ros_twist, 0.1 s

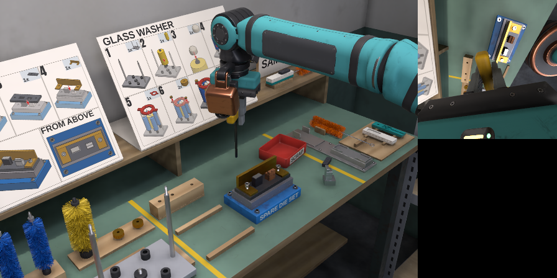R 768 55 229, 0 -1 -100, -87 -50 0, 19. Camera 18 713 749, 69 -53 -50, -62 -78 -4

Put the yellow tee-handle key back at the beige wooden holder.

twist: {linear: {x: 0.125, y: 0.180, z: -0.018}, angular: {x: 0.04, y: 0.00, z: -0.64}}
gripper: {position: 0.000}
